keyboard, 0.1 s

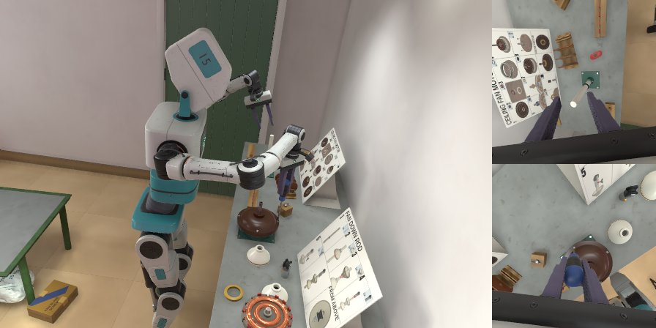R 249 804 1266, 0 100 0, -77 0 -64, 29. L 180 704 1712, 39 91 10, -92 39 3, 55. Base. Camera 1024, 5 48 87, 99 -11 0

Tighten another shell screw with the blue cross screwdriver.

R> f1 q9 x29
